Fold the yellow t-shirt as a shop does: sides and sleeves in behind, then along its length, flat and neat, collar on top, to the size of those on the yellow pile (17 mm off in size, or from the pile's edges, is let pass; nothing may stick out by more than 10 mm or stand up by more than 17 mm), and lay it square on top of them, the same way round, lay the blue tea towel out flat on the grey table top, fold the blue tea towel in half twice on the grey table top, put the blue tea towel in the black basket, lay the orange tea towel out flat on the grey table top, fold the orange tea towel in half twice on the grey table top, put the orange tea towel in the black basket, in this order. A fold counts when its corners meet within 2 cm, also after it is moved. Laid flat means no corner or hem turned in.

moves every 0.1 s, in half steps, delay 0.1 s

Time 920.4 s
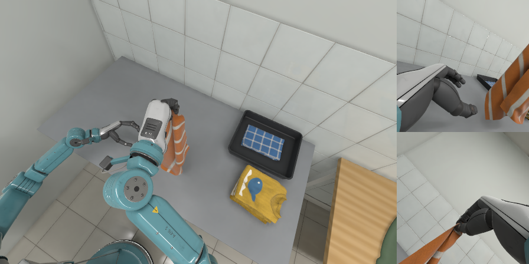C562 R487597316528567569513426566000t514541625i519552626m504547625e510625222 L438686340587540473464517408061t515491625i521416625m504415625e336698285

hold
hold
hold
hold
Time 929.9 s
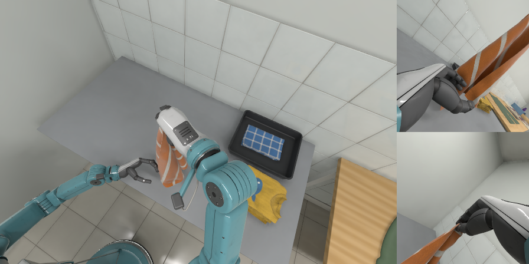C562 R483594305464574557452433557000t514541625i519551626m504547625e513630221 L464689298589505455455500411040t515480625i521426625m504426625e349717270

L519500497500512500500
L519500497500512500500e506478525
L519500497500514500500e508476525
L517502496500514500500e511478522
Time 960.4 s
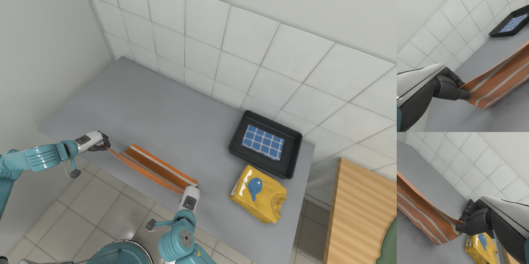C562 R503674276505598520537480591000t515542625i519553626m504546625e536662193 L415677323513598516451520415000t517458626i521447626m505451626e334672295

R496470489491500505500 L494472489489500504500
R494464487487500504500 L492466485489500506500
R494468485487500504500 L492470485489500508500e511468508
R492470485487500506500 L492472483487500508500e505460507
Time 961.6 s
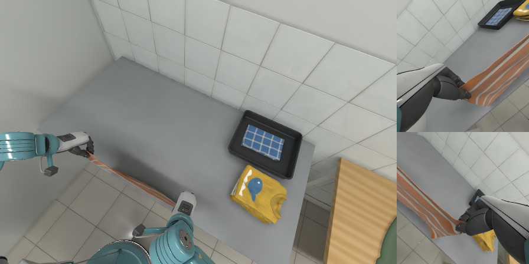C562 R496658263494600494538508592000t515542625i519553626m504546625e533645197 L408661309498600490450491414000t517458626i521447626m505451626e335650297

R489508476487500506500e501486490 L487508476489500506500e491486495
R489524478489500504500e504492484 L489522478491500505500e483494493
R489536480492500503500e507498479 L489538478491500505500e479498493
R492544485492500503500e507506483 L492544485491500505500e479498493
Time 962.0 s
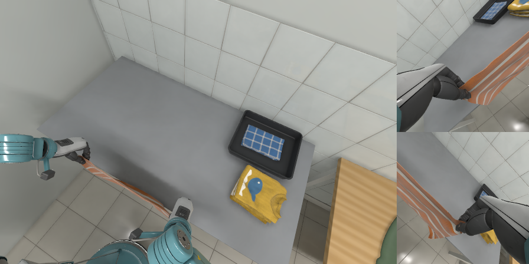C562 R493661256490598483537519591000t515542625i519553626m504546625e534642195 L405664303493598482451481415000t517458626i521447626m505451626e333646295

R497546492491500505500 L495544491491500505500e484504496
R500542498493500505500 L498542498493500503500e492514499
R500538500493500503500 L500538500493500503500
R500532502 L500534502
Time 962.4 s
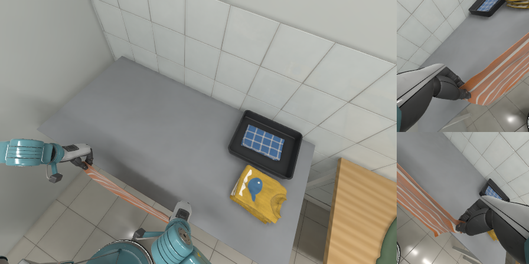C562 R493670255487597478537525589000t515542625i519553626m504546625e535644192 L404673301490597476451474416000t517458626i521447626m505451626e329648294

R501530504496500499500 L501530504498500502500
R503526505 L503524505498500502500
R503522505498500502500 L503520505
R503516505 L501516504498500502500
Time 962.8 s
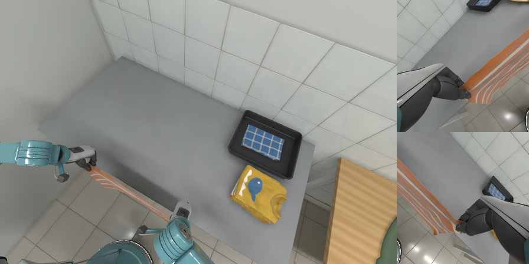C562 R493676255487596475537528589000t515542625i519553626m504546625e535647193 L405679301489596474452472417000t517458626i521447626m505451626e329651295

R503510505498500502500 L500512502
R502506502 L500508502
R502504502 L500504502
L500502500
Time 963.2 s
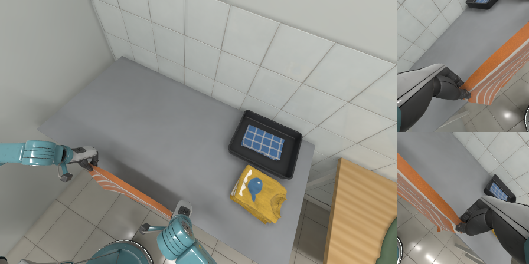C562 R493678256486596474536529588000t515542625i519553626m504546625e535648193 L405681302488596473452471417000t517458626i521447626m505451626e329652295

R500500500
L500500500
hold
hold
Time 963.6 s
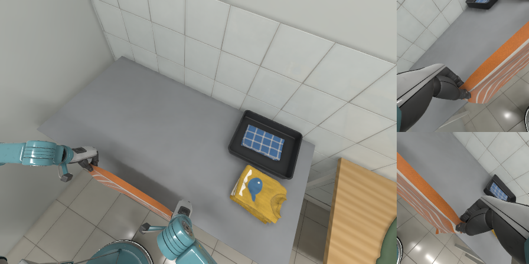C562 R493678256486596474536529588000t515542625i519553626m504546625e535648193 L405682302488596473452471417000t517458626i521447626m505451626e329652295

hold
hold
hold
hold
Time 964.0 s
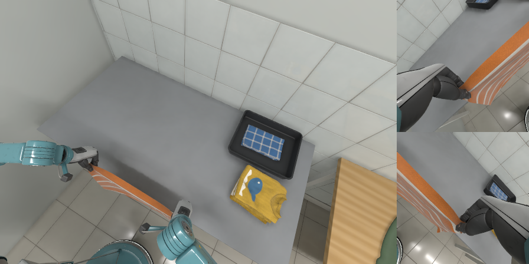C562 R493678256486596474536529588000t515542625i519553626m504546625e535648193 L405682302488596473452471417000t517458626i521447626m505451626e329652295

hold
hold
hold
hold
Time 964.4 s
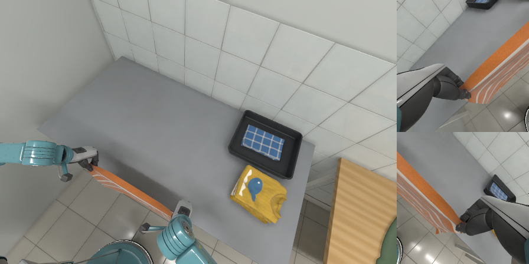C562 R493678256486596474536529588000t515542625i519553626m504546625e535648193 L405682302488596473452471417000t517458626i521447626m505451626e329652295

R502504502 L502504502
R503508507498500500500 L503508507498502502500
R506516513496500501500 L506514513496502501500
R511524520493500503500 L510520518493500503500
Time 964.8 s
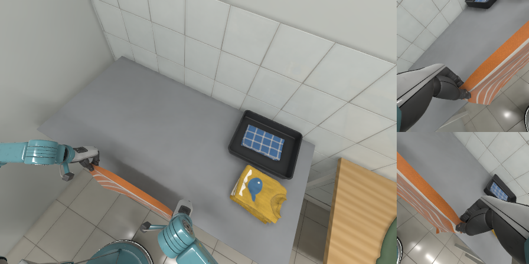C562 R494679257486595474537530588000t515542625i519553626m504546625e535649193 L405683303487595472452470418000t517458626i521447626m505451626e330653295

R514532526493500503500 L511528522493500503500
R516536529493500503500 L512532526493500505500
R514536530492500503500 L512534528493500505500
R514536530492500503500 L514534528491500505500
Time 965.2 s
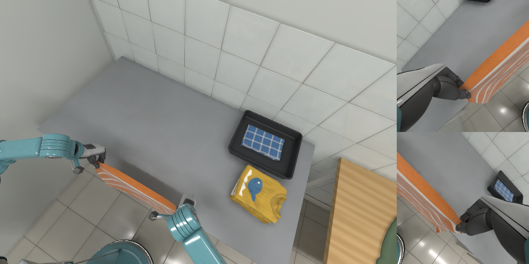C562 R496686262483593468536536586000t515542625i519553626m504546625e535652196 L408689307484593467453464420000t517458626i521446626m505451626e333655296

R516538531492500503500 L514534526492500503500
R516538531492500503500 L514534526493500503500
R514538528493500503500 L512534526493500505500
R514538528493500503500 L512534528493500505500
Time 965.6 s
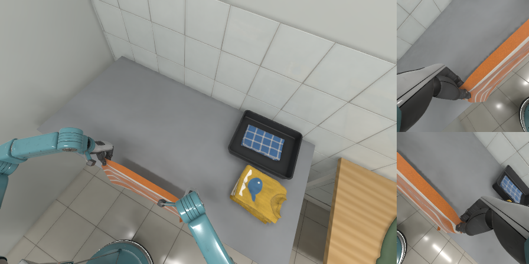C562 R499694269481591462535542584000t515542625i519553626m504546625e533655202 L411696313482591462454458422000t517458626i521446626m505451626e338658297

R516538531493500503500 L514534528493500503500
R516538531493500503500 L514536528493500503500
R516538529492500503500 L514536528493500505500
R514538528492500503500 L512534526493500505500
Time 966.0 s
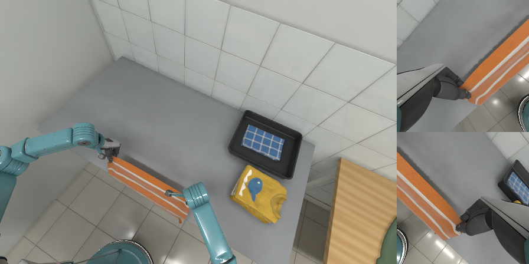C562 R502702275479588457534548581000t515542625i519553626m504546625e530658207 L413703319479588457455452425000t517458626i521446626m505451626e343661298

R512534526493500503500 L511530524493500503500
R511528522496498501500 L509526520496500501500
R508518515e492500515 L508518513498500502500
R505510509498500500500 L505510509e510496501
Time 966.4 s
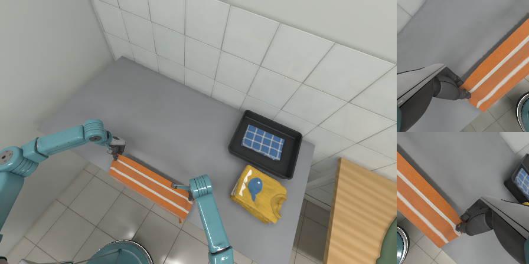C562 R505709280477585453532552579000t515542624i519553626m504546625e527661212 L416709323477585453456447427000t517458626i521446626m505451626e350664299

R501504504 L501504504
L500500502500500500500
hold
hold
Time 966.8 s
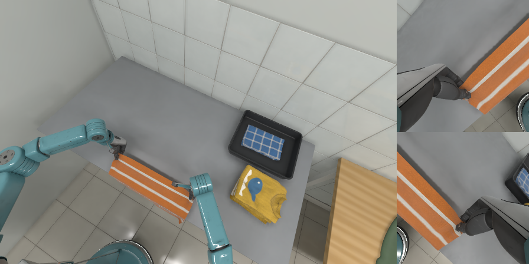C562 R505710281477585452532553579000t515542624i519553626m504546625e526661214 L416710324476585452457447427000t517458626i521446626m505451626e351663299

hold
B502500500
B511500500
B524500500
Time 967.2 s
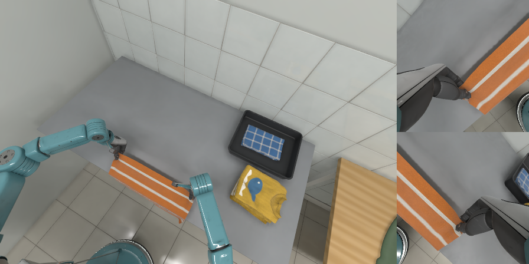C562 R505710281477585452532553579000t515542624i519553626m504546625e526661214 L416710324476585452457447427000t517458626i521446626m505451626e351663299

B538500500
B549500500
B556499500
B557499500
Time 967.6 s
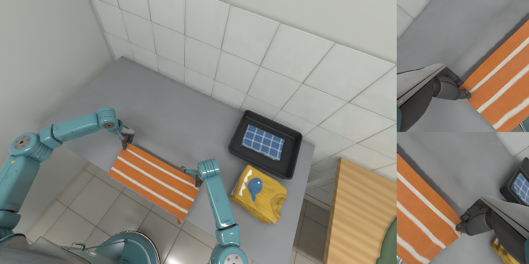C562 R513710297477585453532553579000t515542624i519553626m504546625e533661228 L424710341476585452457447427000t517458626i521446626m505451626e358663313

B553499500
B545500500
B533500500
B519500500
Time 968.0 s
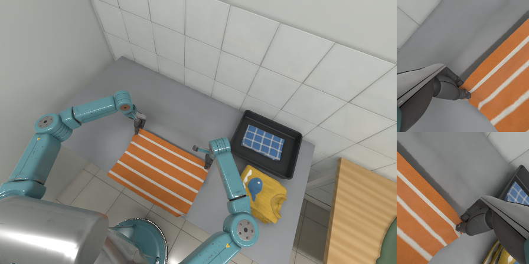C562 R523710316477585452532553579000t515542624i519553626m504546625e543661249 L434710359476585452457447427000t517458626i521446626m505451626e368663334

hold
hold
hold
hold
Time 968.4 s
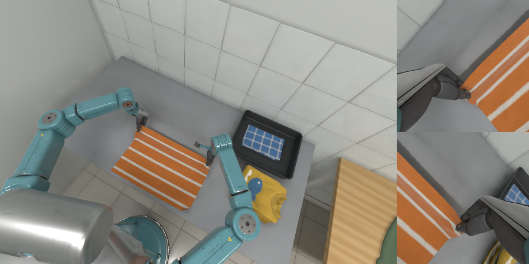C562 R524709320477585452532553579000t515542624i519553626m504546625e545661253 L435710363476585452457447427000t517458626i521446626m505451626e370663339

R502502500
hold
hold
hold
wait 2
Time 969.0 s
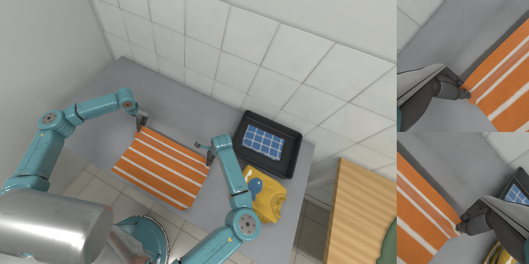C562 R525710320477585452532553579000t515542624i519553626m504546625e545661253 L435710363476585452457447427000t517458626i521446626m505451626e370663338

R502502502 L500502502
R501506504498500502500 L502504502498500502500
R503510507496500501500 L503510505
R506514511496500501500 L505514509495500503500
R506518513496500501500 L504516511495500503500
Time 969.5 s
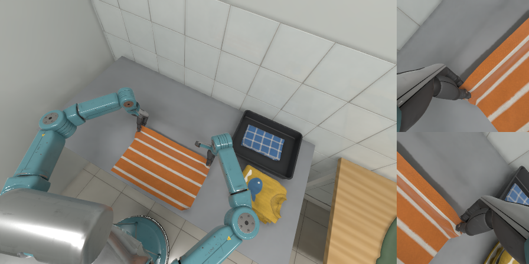C562 R525711321477584451532554578000t515542624i519553626m504546625e544661254 L436711364476584452457446428000t517458626i521446626m505451626e371664338

R506520513493500503500 L506516511495500503500
R508518513493500503500 L504518511495500503500
R506518513496500501500 L504518511495500503500
R506520513496500501500 L504520511
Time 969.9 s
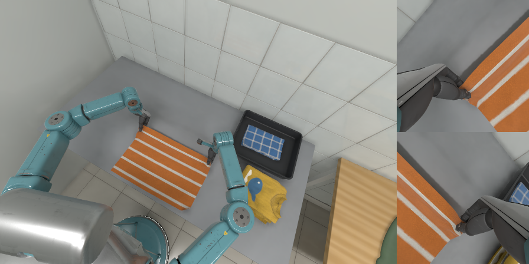C562 R526714323475582448531558576000t515542624i519553626m504546625e541663258 L437714366474582449459443429000t517458626i521446626m505451626e376665338

R506520511 L506520511498500502500
R506520511498500502500 L506520513496500501500
R506520511498500502500 L506520511
R504516511 L503516508498500502500
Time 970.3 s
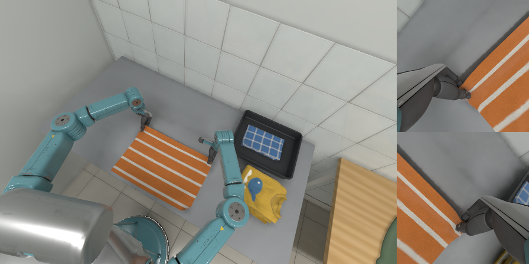C562 R528719326474580446530560574000t515542624i519553626m504546625e538665262 L438719368472580446460439431000t517458626i521446626m505451626e381666338

R503508507498500500500 L501510506
R502504502
hold
L500500500
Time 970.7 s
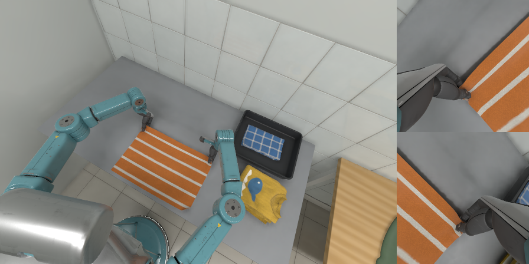C562 R528721327473579444530562573000t515542624i519553626m504546625e536666264 L439721370472579445460438432000t517458626i521446626m505451626e383667338

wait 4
R500500498 L500498498
hold
hold
hold
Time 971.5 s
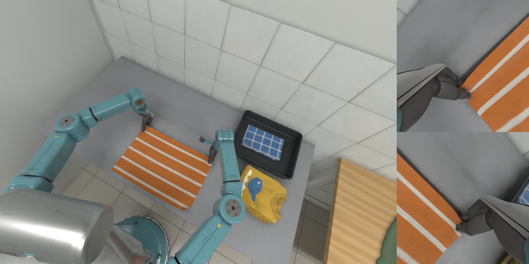C562 R528721327473579445530561573000t515542624i519553626m504546625e536666264 L439721369472579445460438432000t517458626i521446626m505451626e383667338

hold
R500498498i500485494m501494497 L498498500t500476491m499508496
R498496498t502510496i501493497m500501499 L498498498t500487495i500507496m499501497
R498494498t501494499i502507500m500513500 L499496496t499504499i500495499m499489500
R498494498t500485500i501512499m500520500 L499496496t498515499i501485500m500485500
R499494496t500482500i500514498m500519500 L498494498t498519499i500488499m500485500
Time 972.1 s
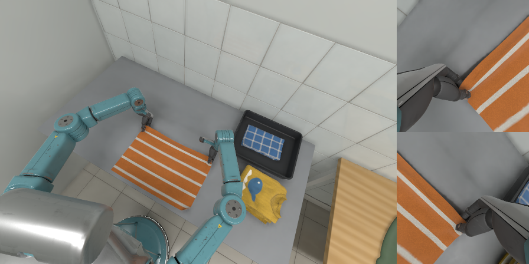C562 R528720327474579444530561573000t516541624i521557626m504553625e537666263 L438720369472579445460438432000t517457625i521443626m504446625e383667338

Ri500510499 L498494498m500489499
R498496498t500495500i500504500m500504500 L499494496t500507500
R498496498 Li500499500m500498500
R500496498 L500498498i500501500
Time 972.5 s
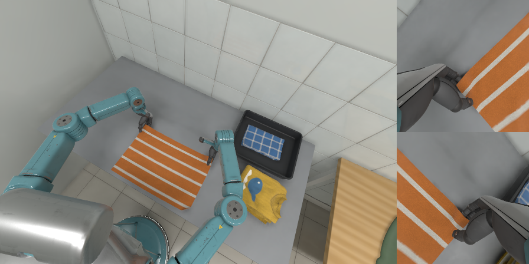C562 R528719326474579444530561573027t515526624i521568625m504568625e537665263 L438719368472579445460439432027t515474624i521432625m504432625e382667338

Lt500499500
Li500501500
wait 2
R500500502 L500500502
R501500504 L501500504
R503502508502500498500 L505500509502500498500
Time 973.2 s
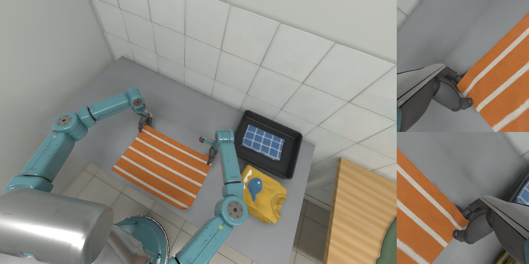C562 R528719326473579444530561573026t515526624i521567625m504568625e537665262 L438719368472579445460438432026t515474625i521433625m504433625e381667338

R506502511507500497500 L508500515505500497500
R506502515507500497500 L509502520507500495500
R507500519507500497500 L511502522509500495500
R507500521508500497500 L511500522509500495500
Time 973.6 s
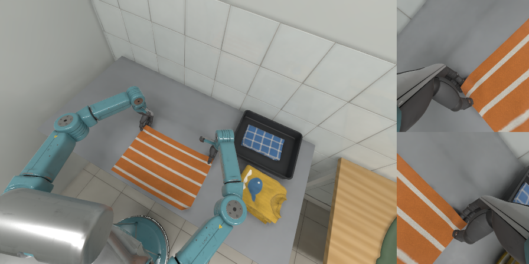C562 R529719328475581447531559575026t515526624i521567625m504568625e537665263 L439719371474581447459441430026t515474625i521433625m504433625e383666338

R507498519511500496500 L511498520509500495500
R506498517513500494500 L513498518511500494500
R504496517515500494500 L513496518515500492500
R502494514517500494500 L512494514516500490500
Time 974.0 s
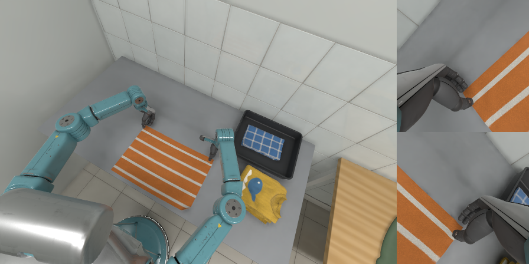C562 R530719333477585453533552579026t515526624i521567625m504568625e536665263 L442719376477585453457448426026t515474625i521433625m504433625e384666338

R500492512517500494500 L511492510516500490500
R499492508515500494500 L505492505515500492500
R495490503515500494500e519492479 L504490499513500492500e471494504
R496486499515500494500 L503486496511500492500
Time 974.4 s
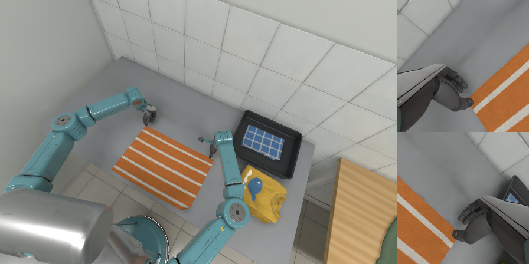C562 R531718336481591464535541585026t515526624i521567625m504568625e539665260 L445718379482592464454460421026t515474625i521433625m504433625e380666338

R496482497513500494500 L503482496511500492500
R496480499513500496500 L501480496513500494500
R494478499513500496500 L501478496513500494500
R494474497513500494500 L503474494511500492500
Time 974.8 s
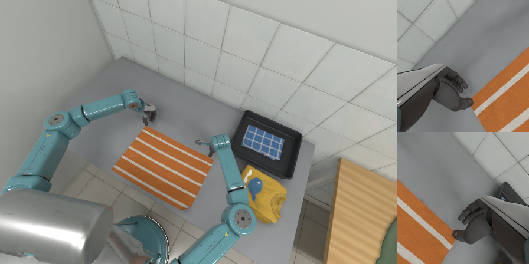C562 R530715336485595473536530588026t515526624i521567625m504568625e543663256 L445715378488595472452470418026t515474625i521433625m504433625e374665338

R496472497513500494500 L501474494511500492500
R496474497511500496500 L501474494511500494500
R496480497508500497500 L501478496507500495500
R496486499506500499500 L500486498505500497500
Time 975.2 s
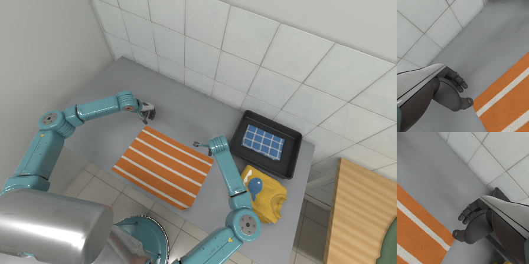C562 R529709336489598482537520591026t515526624i521567625m504568625e546662252 L446709377493598481450480416026t515474625i521433625m504433625e369664338

R498492500 L498492498
hold
hold
hold
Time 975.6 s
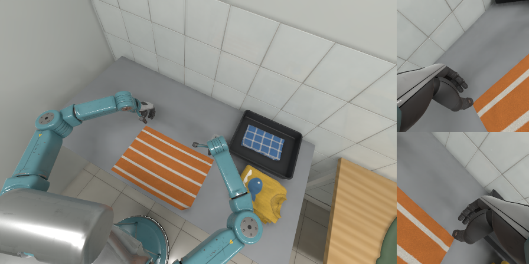C562 R529707336490598485537518591026t515526624i521567625m504568625e547661251 L446707377495598483450483415026t515474625i521433625m504433625e368663338

B498502496
B494510485
L500500500 B489520469
B485530455
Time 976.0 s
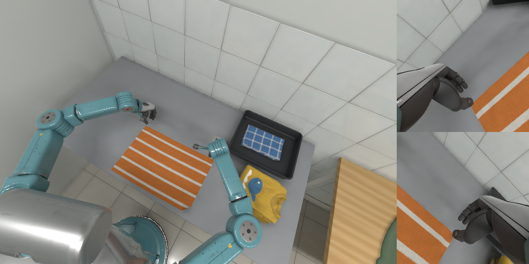C562 R529707334489598485539518590026t515526624i521567625m504568625e545661248 L447707376494598483448482416026t515474625i521433625m504433625e368663339

B481537443
B479542435
B478544432
B478544433
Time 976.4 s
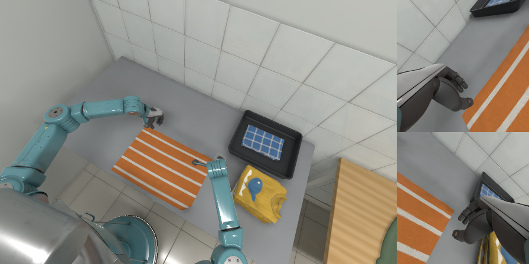C562 R531707310487598488556518581026t515526624i521567625m504568625e533661226 L458707367491598484433482428026t515474625i521433625m504433625e373663345

B480541438
L500500500 B483534447
B487526459
B491516474
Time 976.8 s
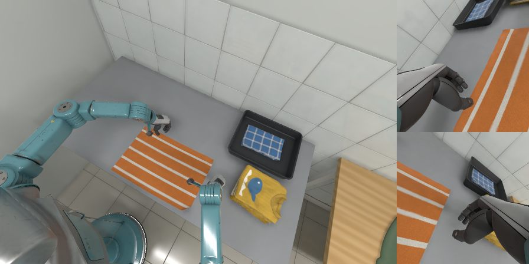C562 R528707290485598490568518571026t515526624i521567625m504568625e513661204 L466707359488598486422482440026t515474625i521433625m504433625e379663351

B497506490
hold
hold
hold
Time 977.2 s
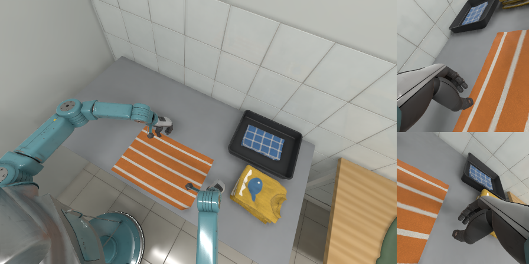C562 R527707285485598491572518568026t515526624i521567625m504568625e508661200 L468707356488598487420482443026t515474625i521433625m504433625e381663353

hold
hold
hold
R498500500500498500500t500495500i500505500m500504500
R494500497500494500500
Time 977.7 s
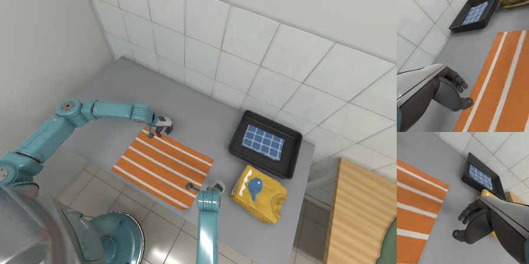C562 R527707285485598490571518568027t515526624i521567625m504568625e508661200 L468707356488598487420482443026t515474625i521433625m504433625e381663353

R489502494500490500500
R483504491498484500500
R477506491498478500500
R473506488498474500500
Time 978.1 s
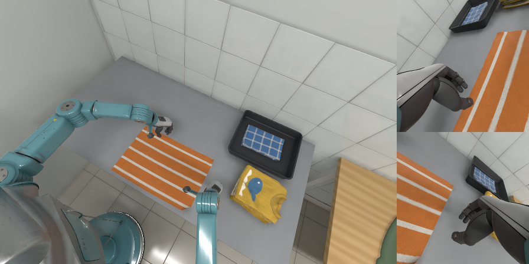C562 R524708284485598489566518573035t515522624i521572625m504572625e508662198 L468707356488598487420482443026t515474625i521433625m504433625e381663353

R472506486500474500500
R471506488500474500500
R472508486498472500500
R471508488498472500500
